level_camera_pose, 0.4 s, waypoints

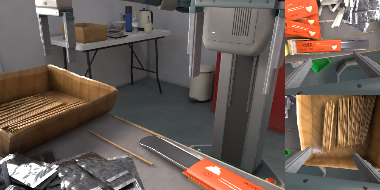R -259 173 798, 0 100 0, -74 0 68, 128. L 152 137 441, 0 100 0, -74 0 68, 128. Camera 366, 0 36 93, 100 0 0
R435543449500600500426500568128 L538534360500600500426500568128

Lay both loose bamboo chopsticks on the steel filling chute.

R437544448500600500419500559067
